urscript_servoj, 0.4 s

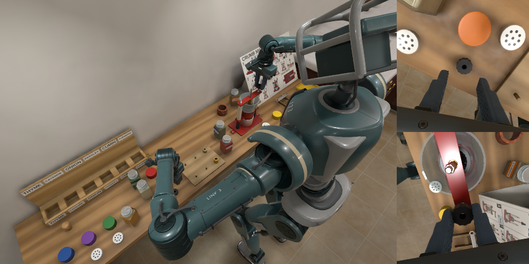R joints 88 49 -79 115 -87 99 -24, 406 -187 224, 0 0 -100, 100 0 0, 27. L joints 86 88 -109 119 -102 71 49, 325 404 69, 0 1 -100, 27 -96 -1, 41. Torso joints 412. Base. Camera -94 574 905, 52 -39 -76, -64 -77 -4
servoj([1.5407, 0.8581, -1.3869, 2.0113, -1.5223, 1.7215, -0.4202]) # right
rq_move(193) # right
servoj([1.5089, 1.5410, -1.8975, 2.0779, -1.7718, 1.2406, 0.8477]) # left
rq_move(160) # left
set_torso([0.412])
set_base([0.000, 0.000, 0.0000])

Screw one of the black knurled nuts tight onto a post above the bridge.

servoj([1.5258, 0.8604, -1.3943, 2.0129, -1.5390, 1.7093, -0.4229]) # right
rq_move(215) # right
